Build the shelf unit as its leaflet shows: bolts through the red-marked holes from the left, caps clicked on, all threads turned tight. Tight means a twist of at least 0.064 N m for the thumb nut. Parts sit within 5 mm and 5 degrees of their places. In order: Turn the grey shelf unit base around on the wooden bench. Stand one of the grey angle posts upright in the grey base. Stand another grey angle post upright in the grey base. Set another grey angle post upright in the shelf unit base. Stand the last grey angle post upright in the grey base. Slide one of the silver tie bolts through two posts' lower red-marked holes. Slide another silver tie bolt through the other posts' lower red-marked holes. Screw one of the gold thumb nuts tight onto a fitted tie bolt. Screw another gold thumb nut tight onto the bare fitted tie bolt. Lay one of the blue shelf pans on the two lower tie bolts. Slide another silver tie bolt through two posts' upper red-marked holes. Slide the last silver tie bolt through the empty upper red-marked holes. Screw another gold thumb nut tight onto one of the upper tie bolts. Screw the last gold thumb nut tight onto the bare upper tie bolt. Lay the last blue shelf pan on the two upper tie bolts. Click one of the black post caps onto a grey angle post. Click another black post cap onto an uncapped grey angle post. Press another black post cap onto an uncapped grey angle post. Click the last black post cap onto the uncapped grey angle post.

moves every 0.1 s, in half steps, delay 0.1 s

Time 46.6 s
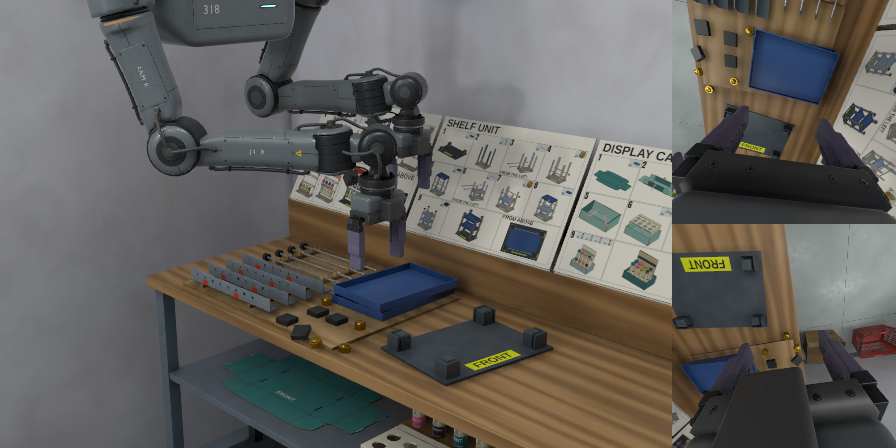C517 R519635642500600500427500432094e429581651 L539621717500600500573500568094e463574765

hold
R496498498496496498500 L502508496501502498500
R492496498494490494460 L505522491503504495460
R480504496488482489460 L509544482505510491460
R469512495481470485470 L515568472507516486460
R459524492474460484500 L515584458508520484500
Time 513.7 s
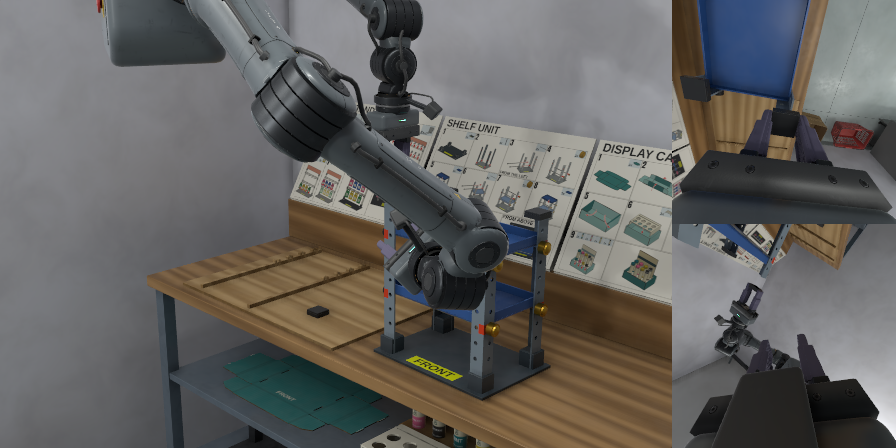C517 R523603581470500596430568478038e492541503 L527601661500600500425500434034e499504722

hold
L499506497498500495500
L499512497498500487500
L498516499498500483500
L499516497499502481500
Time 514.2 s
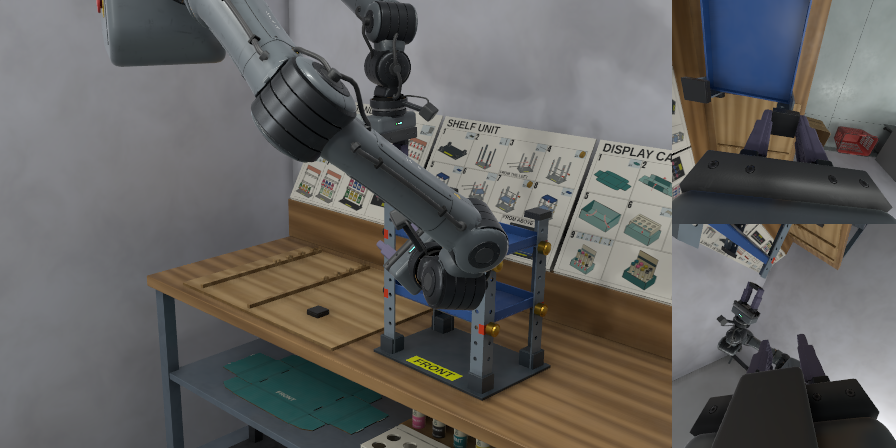C517 R523603581470500596430568478038e492541503 L527604660508600499425506434034e498505724

L500516496499502481500
L500516496499500481500
L499514497498500483500
L499512497499502486500
L500512500
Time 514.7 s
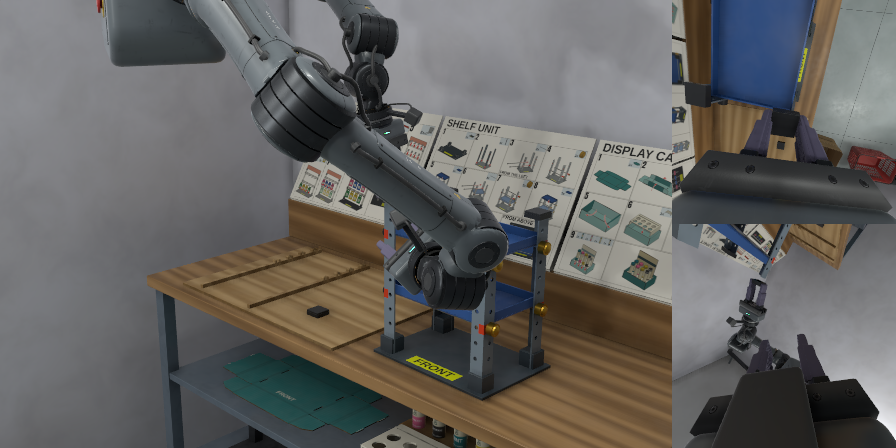C517 R523603581470500596430568478038e492541503 L527608659524597498426517435034e497509726

L500512500
L500510500
L501508498
L503506495
L506502492
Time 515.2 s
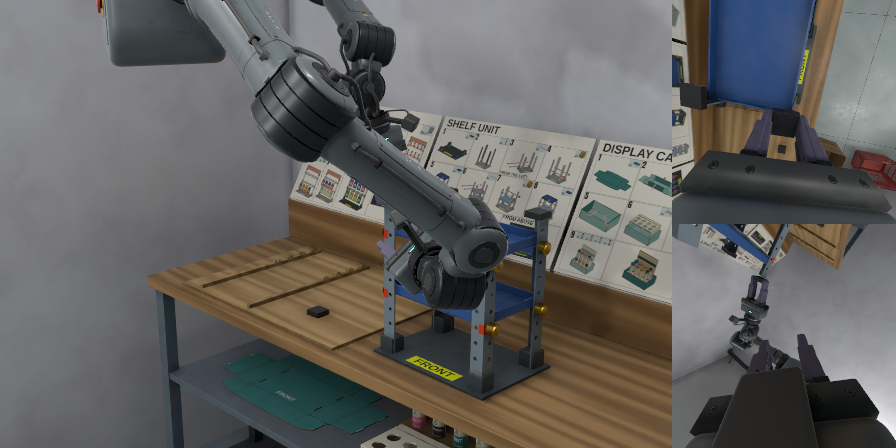C517 R523603581470500596430568478038e492541503 L527610659525597498426518435034e497510725

L506500494506498506500
L504502497512496511500
L504504497518496514500
L503504499519496515500
L504500502512498511500
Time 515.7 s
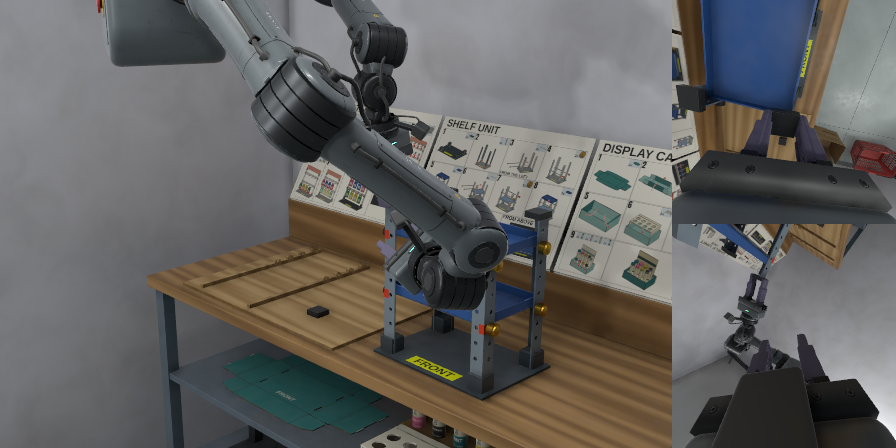C517 R523603581470500596430568478038e492541503 L528611658515598510426518435034e502510714

L505500507
L506500510494500506500
L503502506489500512500
L501504503484500517500
L501504503483500518500
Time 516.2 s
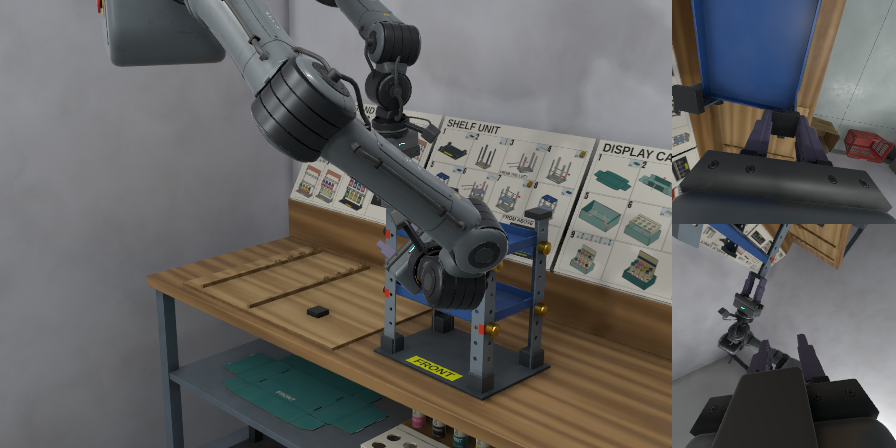C517 R523603581470500596430568478038e492541503 L529611660505600505425507434034e501511717

L499504502490500511500
L499504502496500503500
L496502498
L496500495
L497504494
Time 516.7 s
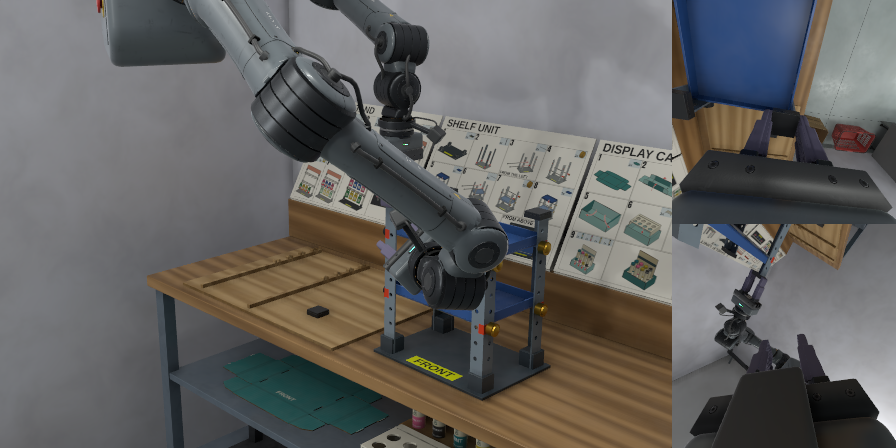C517 R523603581470500596430568478038e492541503 L529612660500600500425500434034e500511719

L499506497
L500504500
hold
hold
L499508502
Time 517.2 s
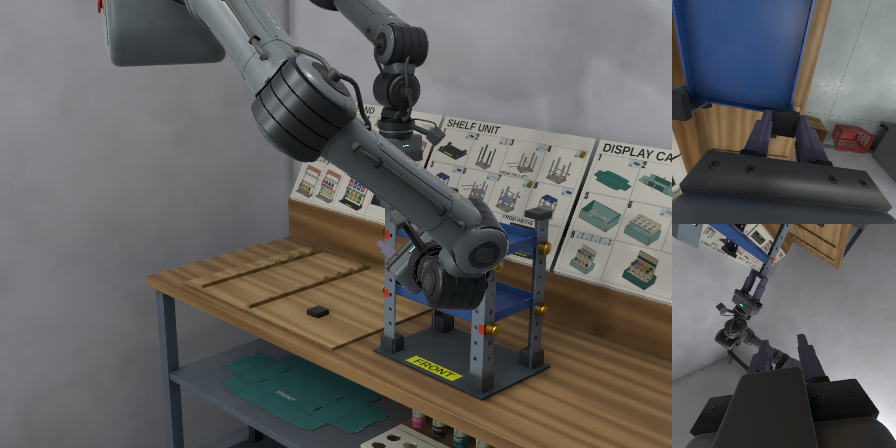C517 R523603581470500596430568478038e492541503 L528613659500600500425500434034e500512719

L499512502
L497516501
L496520500
hold
hold
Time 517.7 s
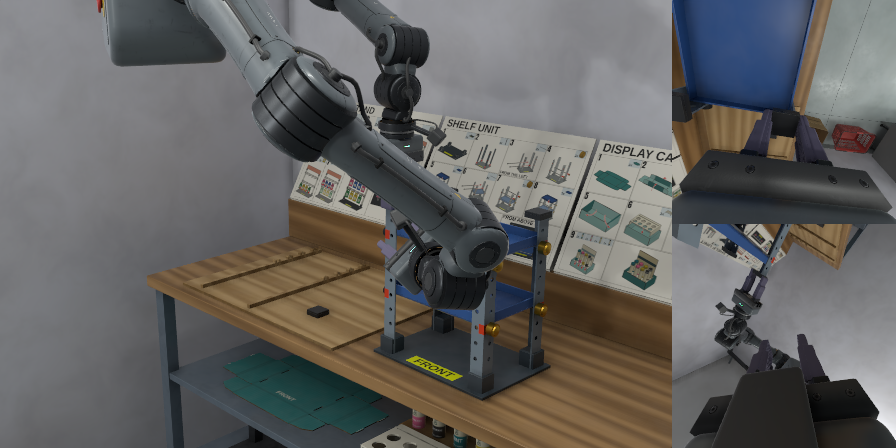C517 R523603581470500596430568478038e492541503 L529613659500600500425500434034e500512718

L495514502
L495508502
L496502500
L497498501
L500492500
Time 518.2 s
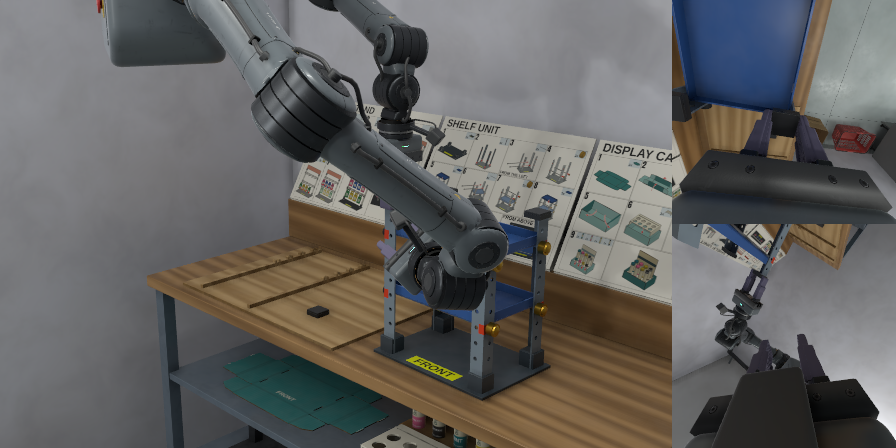C517 R523603581470500596430568478038e492541503 L528613659500600500425500434034e500512719

L500490500
L500490500
hold
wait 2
L500500500
L500504500
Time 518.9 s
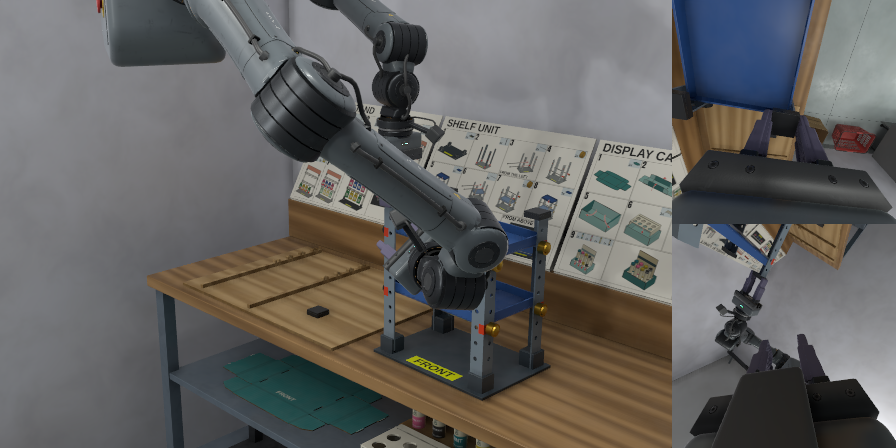C517 R523603581470500596430568478038e492541503 L528612659500600500425500434034e500512719

L500506500
L500506500500500500514
hold
hold
L500502500
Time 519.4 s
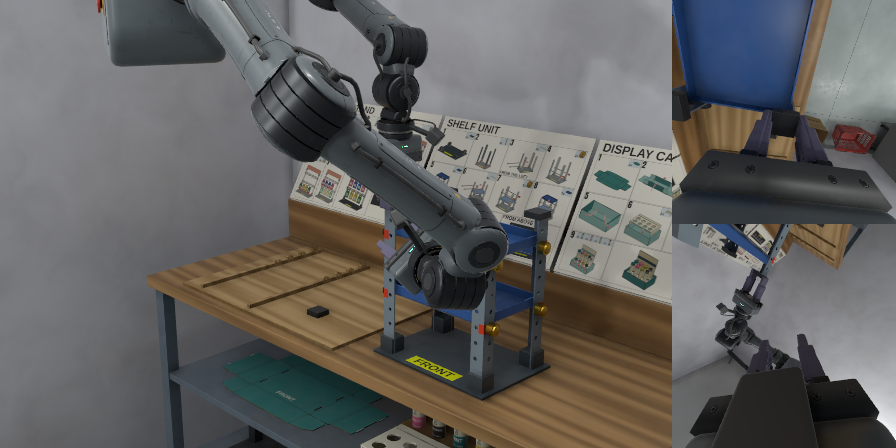C517 R523603581470500596430568478038e492541503 L528613659500600500425500434034e500512719

hold
hold
L500498500
L500488500
L500476500
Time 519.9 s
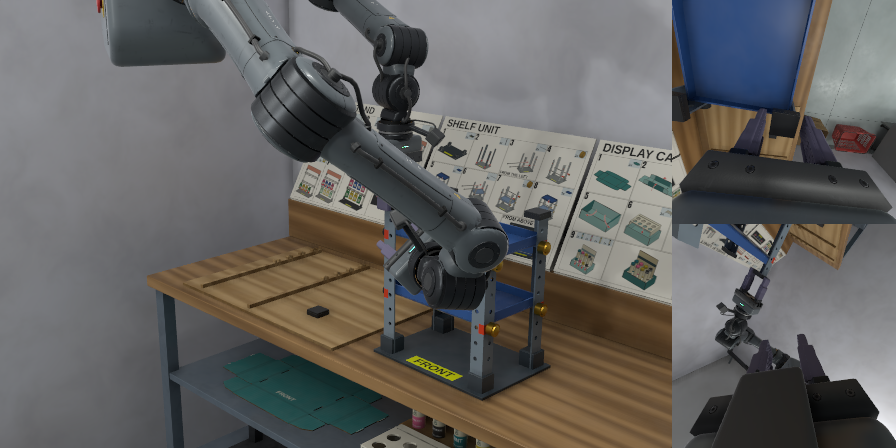C517 R523603581470500596430568478038e492541503 L528613659500600500425500434048e500512719

L500460500
L500450500
L502456501e504462500
L501470503e506464497
L500484500
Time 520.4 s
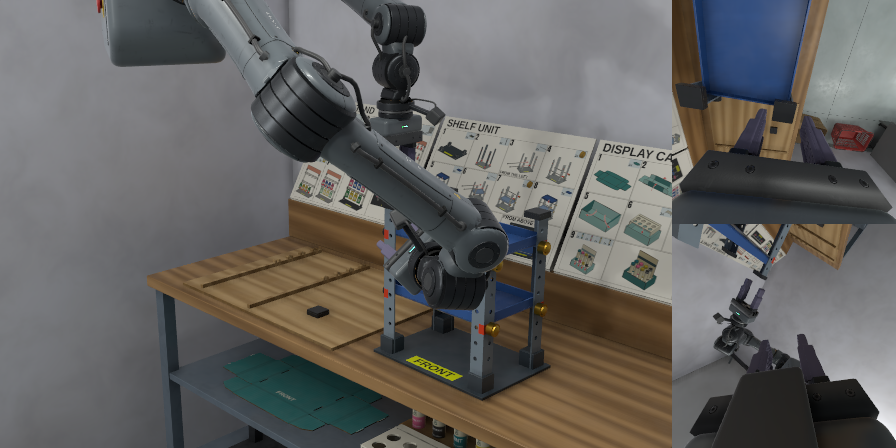C517 R523603581470500596430568478038e492541503 L528603659500600500425500434048e500505720

hold
hold
hold
L488508514499500502500
L473518529496500503500
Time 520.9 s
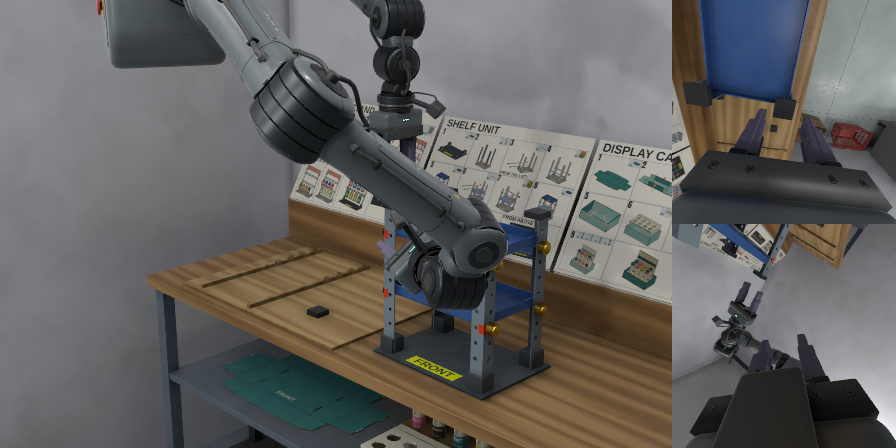C517 R523603581471500596430568478038e491541503 L528601659500600499425500434048e500503720

L458532550494498503500
L444546568494498503500
L437558577495498502500
L434564578496498503500
L435572576
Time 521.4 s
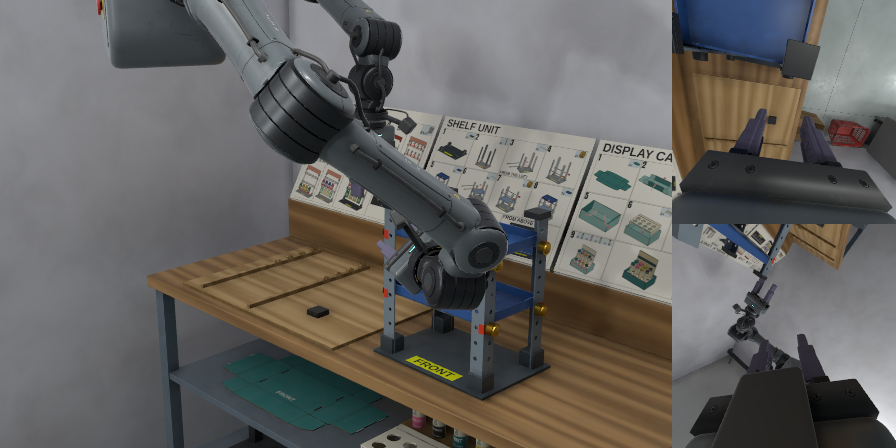C517 R523603581470500596430568478038e491541503 L514613676498600495426495433048e490509737

L438578574500500500500
L443584569501500498500
L448590565504500497500e455536530
L453598559504500497500e464538517
L460602551504500497500
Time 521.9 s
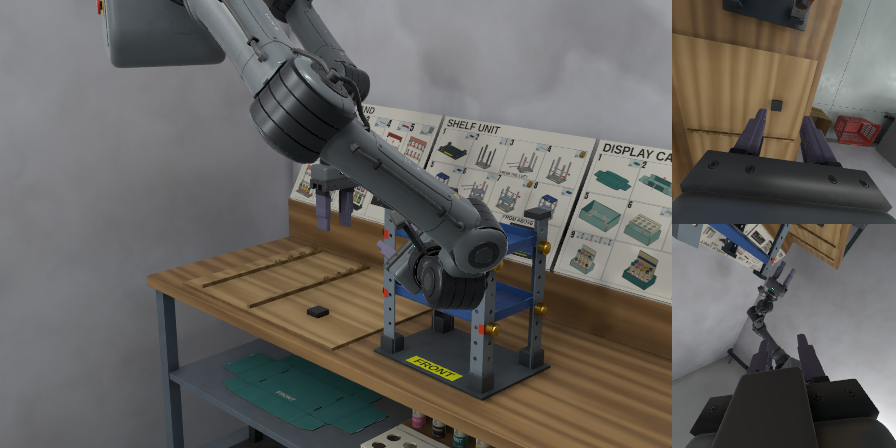C517 R523603581470500596430568478038e492541503 L498636695498600496426496433048e475519750

L467608541506500497500e464568499
L474614532e468578488
L483614520504498497500e484570474
L492604511
L499578502
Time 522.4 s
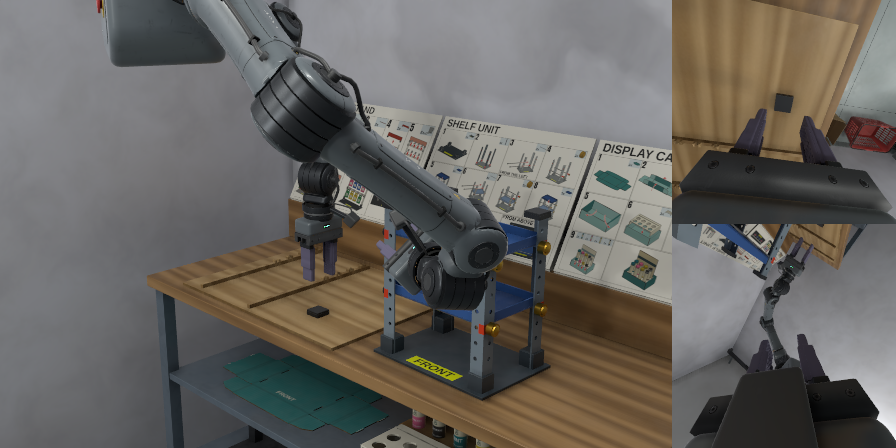C517 R523603581470500596430568478038e492541503 L490667705500600500426500432048e468537748

L500550500
L500524500
L500506500
hold
hold
L499512502
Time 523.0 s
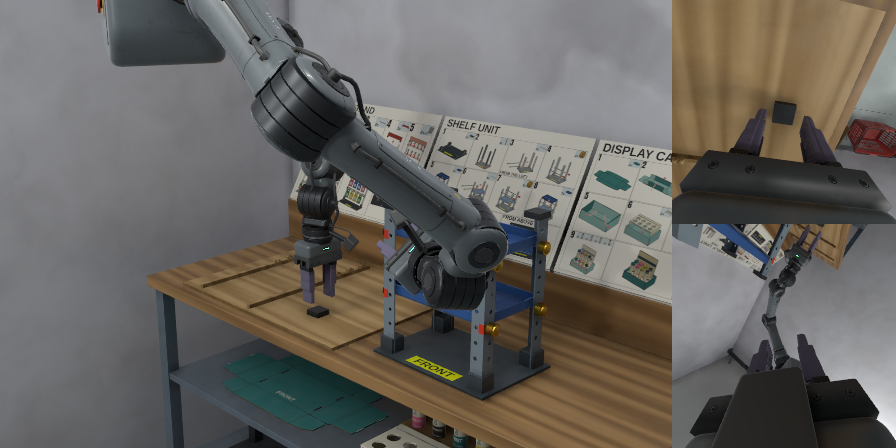C517 R523603581470500596430568478038e492541503 L490677705500600500426500432048e468545742

L496524503
L496530500498498499500
L499530502
L499526502
L500520500
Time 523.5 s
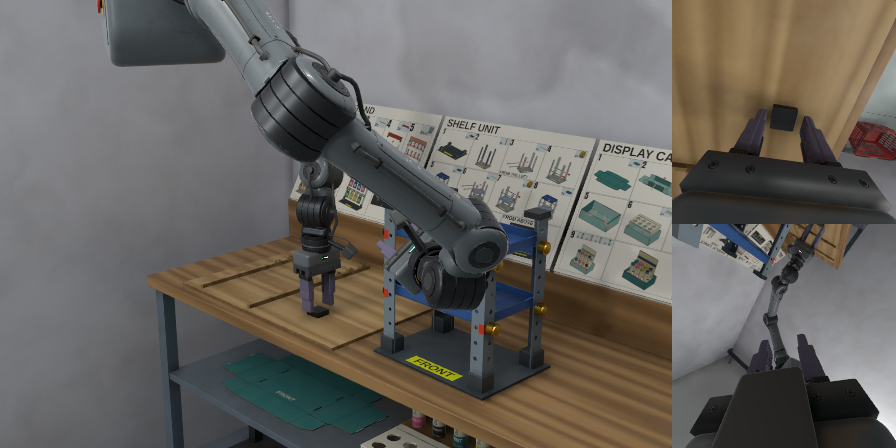C517 R523603581470500596430568478038e492541503 L490684706500600500427500432048e467550738

L500512500e494512494
hold
hold
hold
L500500500500500500460
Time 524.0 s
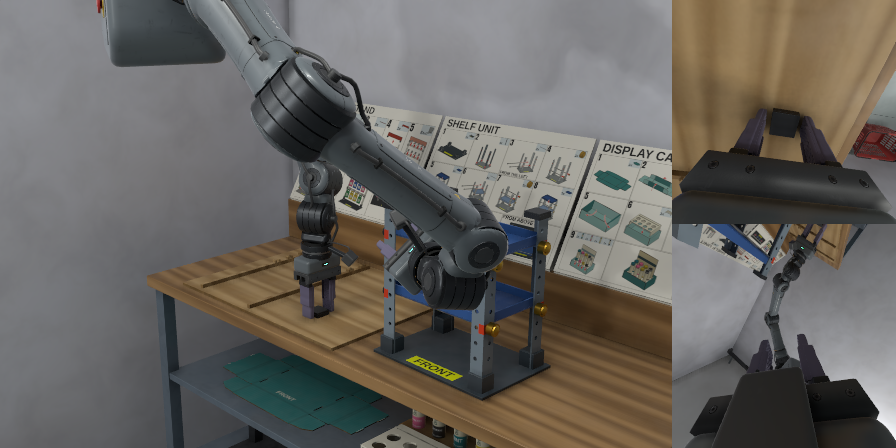C517 R523603581470500596430568478038e492541503 L490686705500600499427500432048e467551737

L499500502500500500460
L500500500500500500460
hold
L500500500500500500465
hold
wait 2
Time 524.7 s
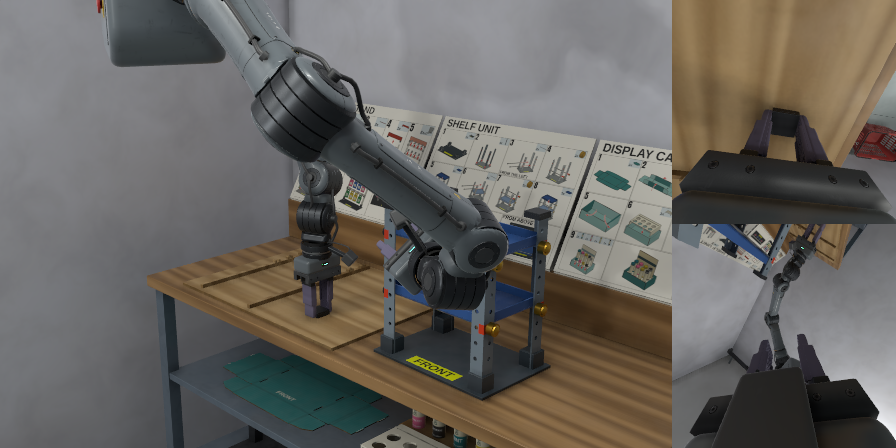C517 R523603581470500596430568478038e492541503 L490686706500600499427500432034e467551738

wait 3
L500484500
L500464500
L504442502
L511428501496500500500
L538422509485498499500
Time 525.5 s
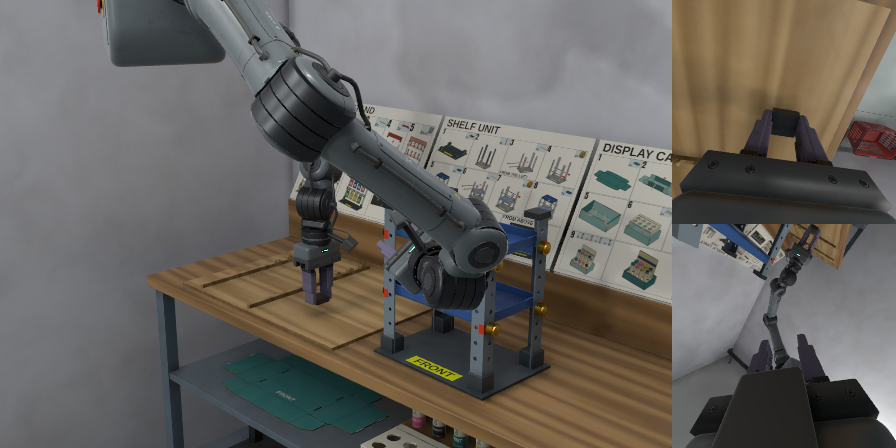C517 R523603581470500596430568478038e492541503 L490676705501600499427500432034e466546742

L566422517476496499500
L580420520474494498500
L582420521478494500500
L581420522482494500500
L583422523487494500500
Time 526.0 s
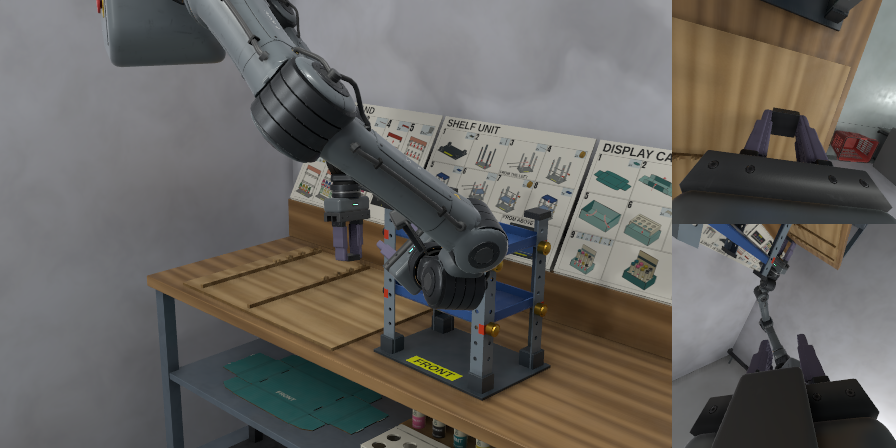C517 R523603581471500596430568478038e492541503 L509654710503598479430487430034e465532753

L584422526490494502500
L584422524495492502500
L582422525499492502500
L581424527503494504500
L583424528507494504500
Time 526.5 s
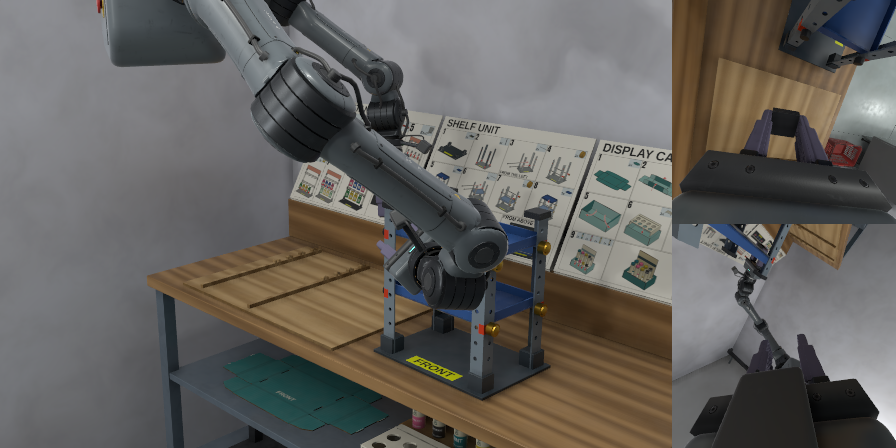C517 R523603581471500596430568478038e492541503 L532632717504596474435482426034e471521753

L583422528510492503500
L581424531514492503500
L580426533518492505500
L577430529522490505500
L569436527525490504500
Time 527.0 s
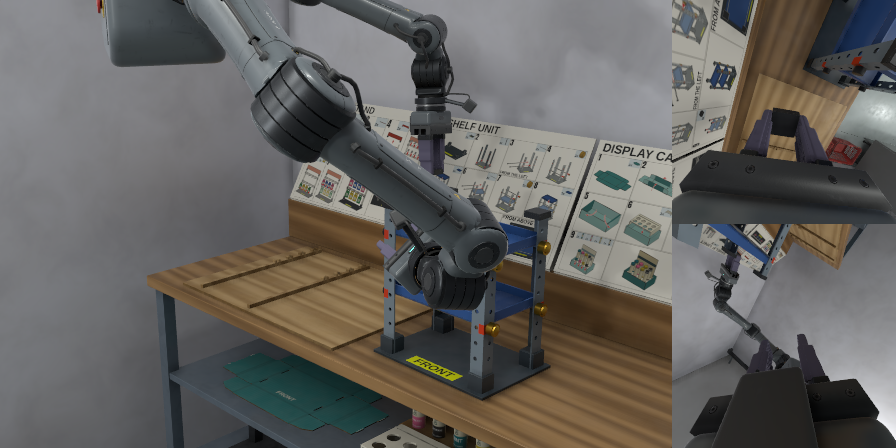C517 R523603581471500596430568478038e492541503 L557609727502599488443491419034e488508739

L551452523521492502500
L533470515515494501500
L516488508
hold
L500500500502500501500
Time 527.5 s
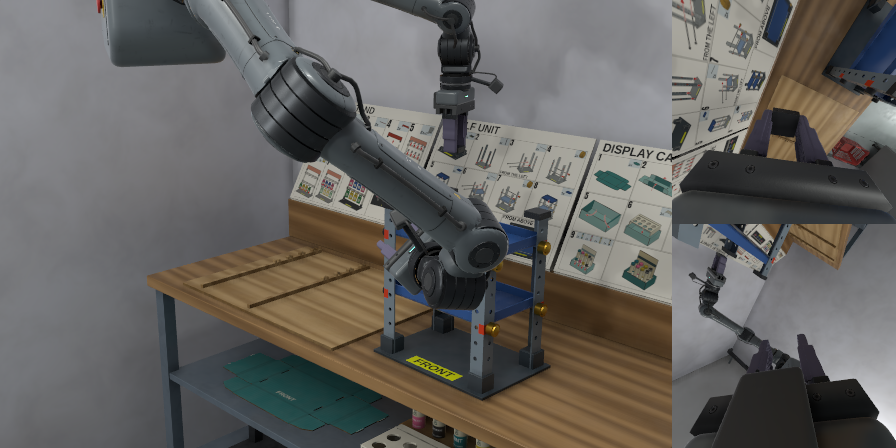C517 R523603581470500596430568478038e492541503 L565601730500600500447500415034e495505729

hold
hold
hold
B498495496
B492485490
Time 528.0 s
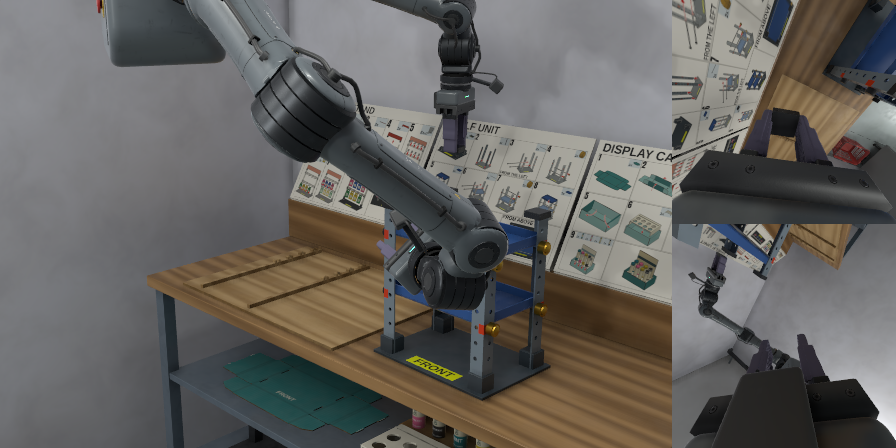C517 R523603580471500596430568479038e491541502 L565601729500600500446500416034e496505727

B486474484
B480465479
B476458474
B472452470
B470448467
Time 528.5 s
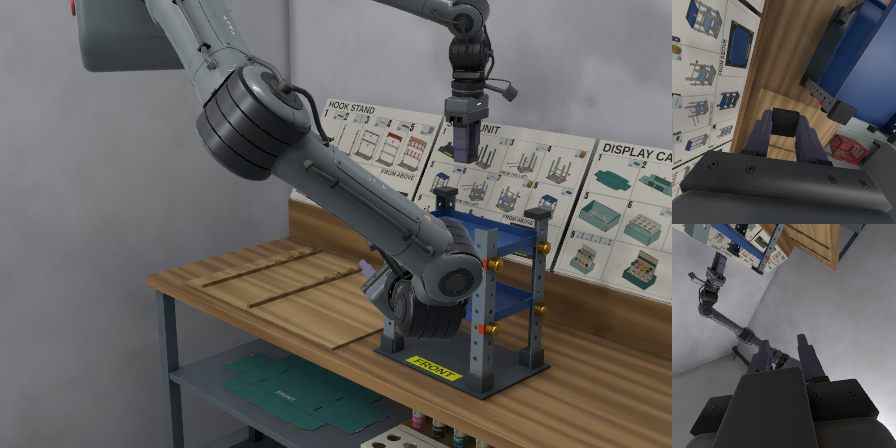C517 R513603550479500598428568485038e474541475 L568601694500600500439500421034e499505699

B469446465
B468446465
B469448466
B472452469
B475457472
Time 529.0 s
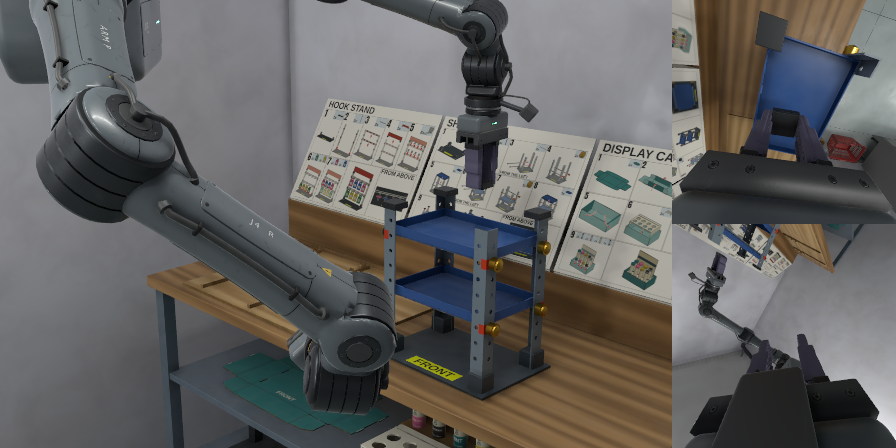C517 R492603506492500600427568494038e445541437 L566601643500600500429500429034e499505656

B479463477
B484472482
B490482488
B496492495
hold
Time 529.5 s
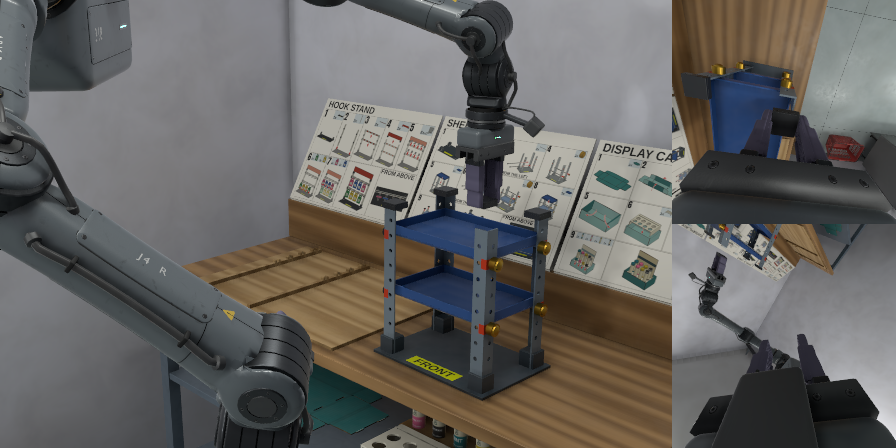C517 R481603488498500600426568499038e430541422 L563601619500600500425500434034e497505638

hold
hold
hold
L502506496507500499500
L502512492512500499500
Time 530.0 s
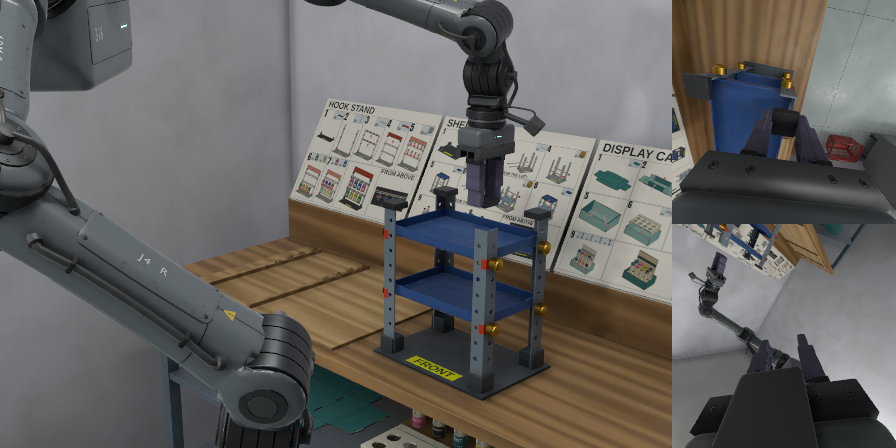C517 R482603488498500600427568499038e430541422 L564602620500600502425502434034e497505636

L501516489516502499500
L503516490519502499500
L504516488521502500500
L504516488519502499500
L503514490517500498500
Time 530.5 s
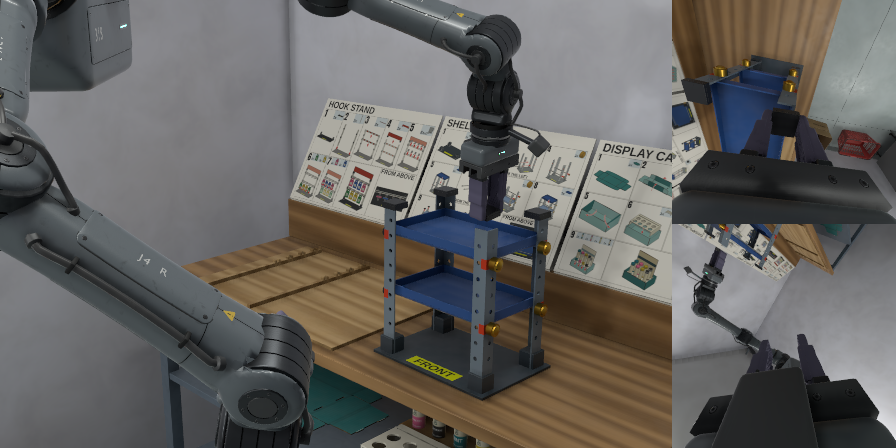C517 R482603488498500600426568499038e430541422 L564606617501599517424512436034e498508625

L501514494516500499500
L501512494
L501512498
L501510503
L500508500
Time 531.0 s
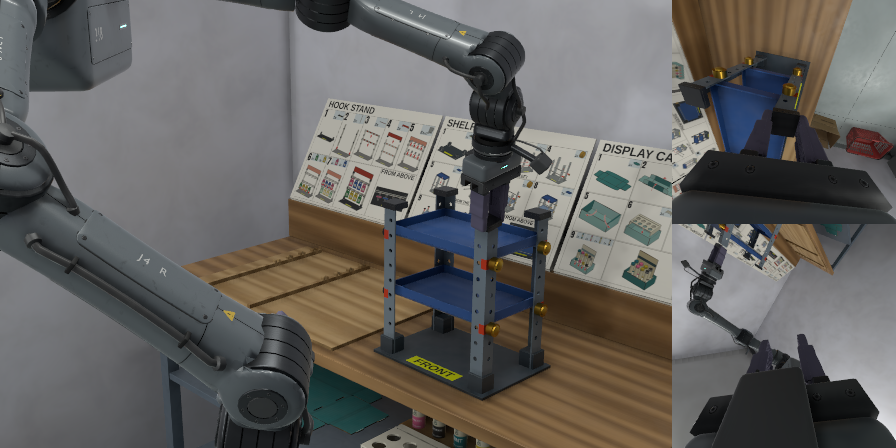C517 R482603488498500600426568499038e430541422 L565609616501597526424518437034e498513615

L505506503
L507504508
L503504506497498505500e491522466
L503502506493498510500e488536451
L504498497492498507500
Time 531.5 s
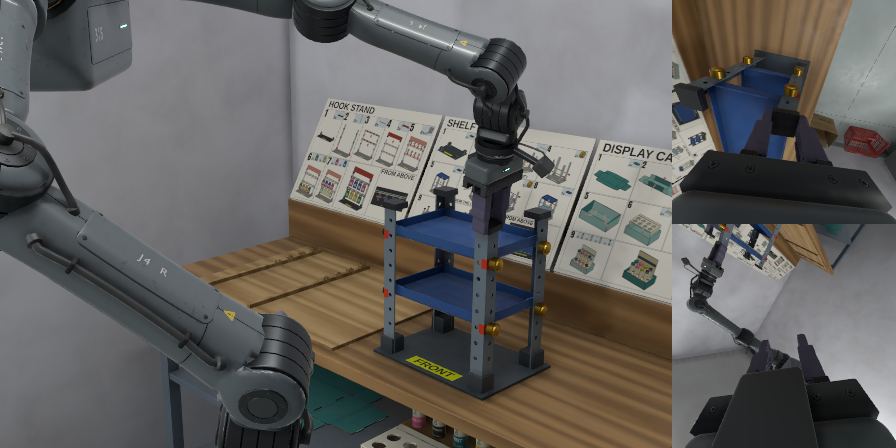C517 R482603488498500600426568499038e430541422 L565611617498597524424514436034e497517610

hold
L502498501
hold
hold
hold
hold
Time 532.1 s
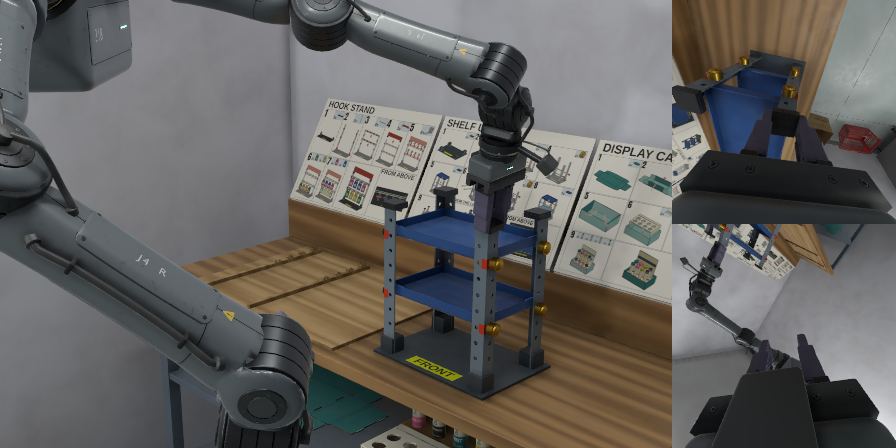C517 R482603488498500600426568499038e430541422 L566610617496598521424511436034e496520606

L499500502499500502500
hold
L501500503
hold
L500500500
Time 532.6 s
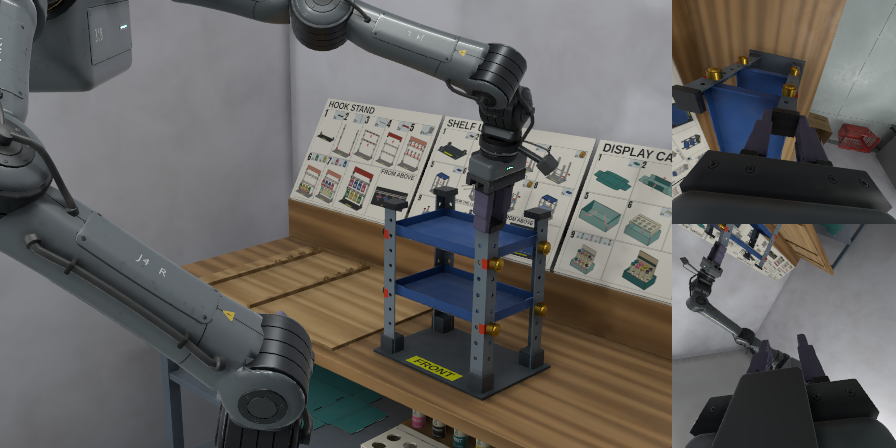C517 R482603488498500600426568499038e430541422 L566610617495598521424510435034e496520606

hold
hold
hold
L498494499
L496486498e508476515
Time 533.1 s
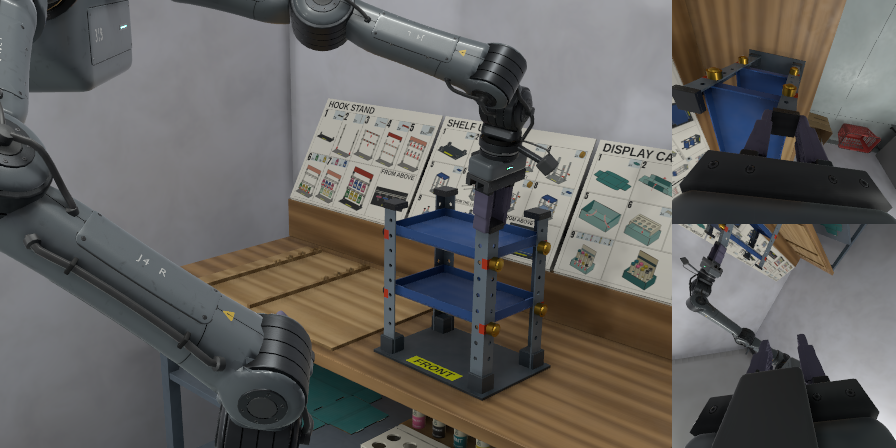C517 R482603488498500600426568499038e430541422 L566610617495598521424510436034e496520607

L498478499e508464523
L500478500
L498486499
hold
hold
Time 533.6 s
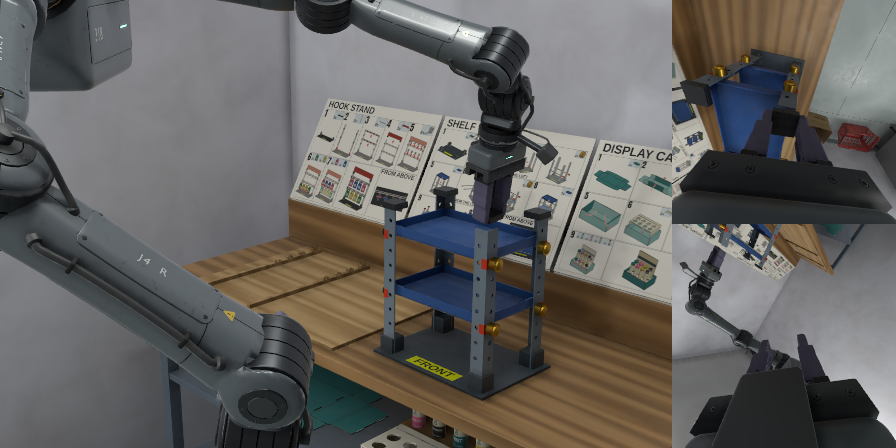C517 R482603488498500600426568499038e430541422 L565606617495598521424510435034e498513611

hold
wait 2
L497500501 B502500500
L493500501 B504500500
L489500503 B506500500
L483500502 B508499500
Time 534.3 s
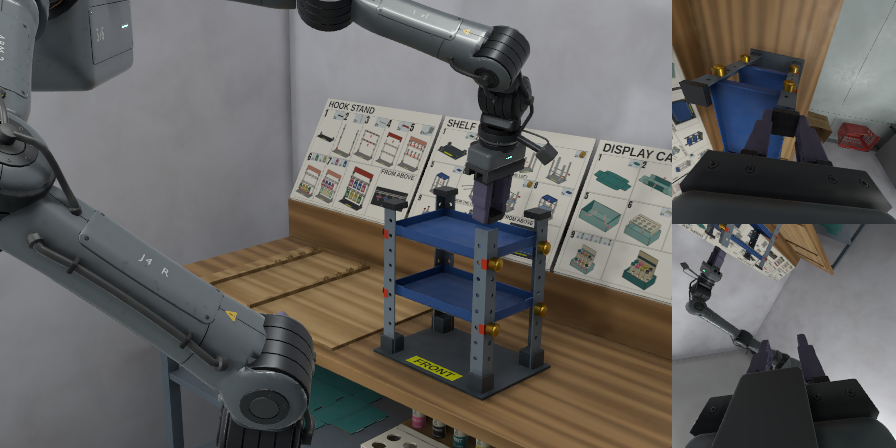C517 R482603488498500600426568499038e431541422 L565606617495598521424510436034e499512612

L480498503 B510499500
L478498502 B512499500
L473500504 B513498500
L471500503 B514498500
L470500502 B515498500
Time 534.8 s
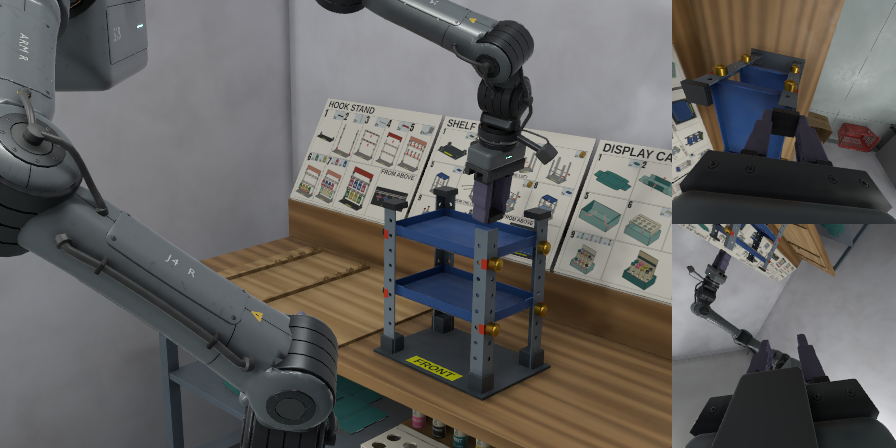C517 R488603488498500600426568499038e437541421 L565606617496598521424510436034e505506624

L470498505 B515498499
L472498506 B514498499
L471502503 B513499500
L476502503 B512499500
L478500502 B511499500
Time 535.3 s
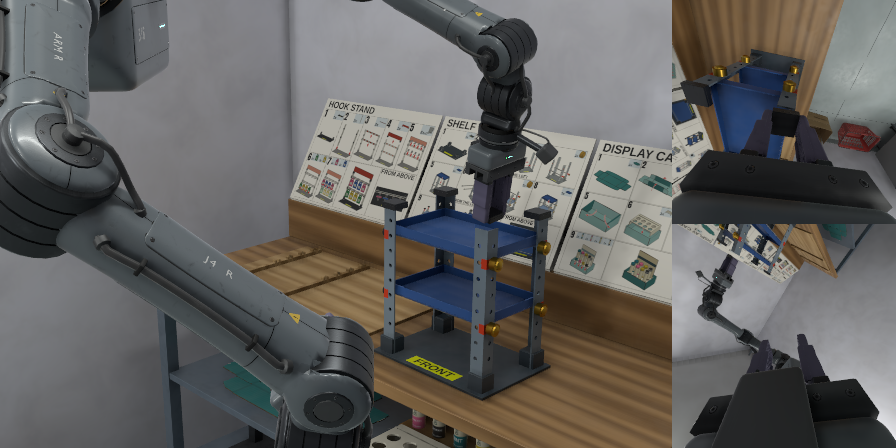C517 R496603486498500600426568499038e444541420 L565606617496598521424510436034e512503633

L481498501 B509499500
L486500501 B507499500
L490500502 B505499500
hold
hold
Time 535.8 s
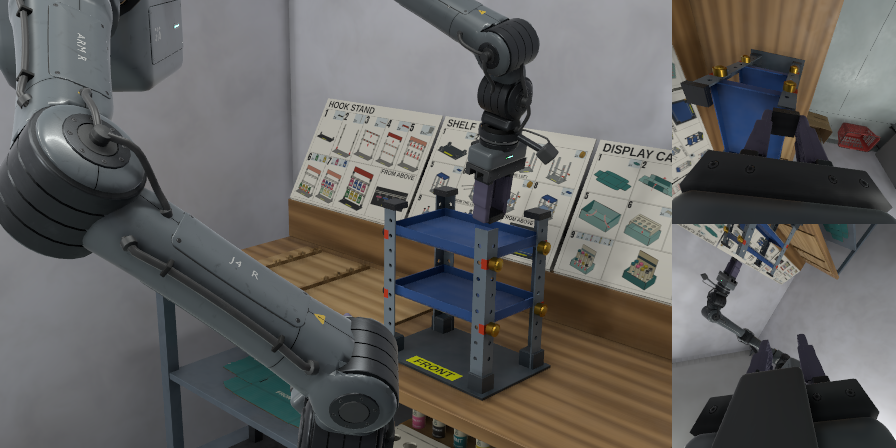C517 R501603486498500600427568499038e449541420 L565606617495598521424510436034e516501637

hold
hold
L500504500504500497500
L499508497507502495500
L497508496510502494500
